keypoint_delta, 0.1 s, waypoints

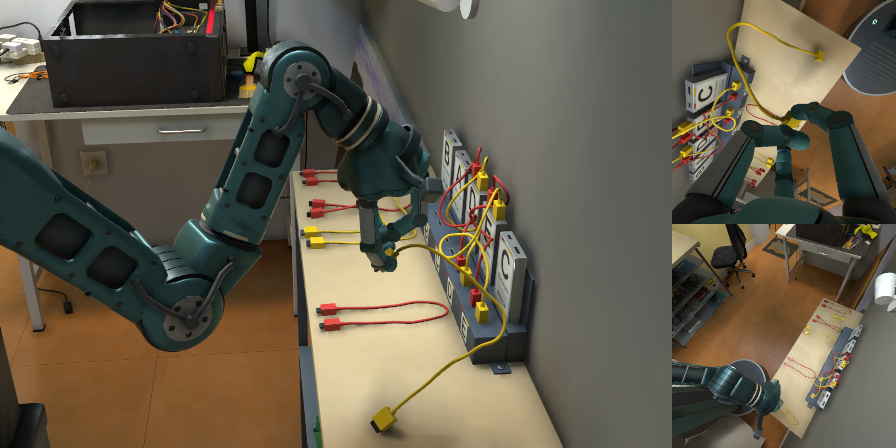R 68 485 824, 17 98 7, -99 17 -1, 21, tips 0 22 124, 16 9 152, -14 8 150. Base. Camera 688, 0 48 88, 100 0 0

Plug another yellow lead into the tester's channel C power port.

R477464510522488506553491508t500500499i478487486m521488485 B500500500
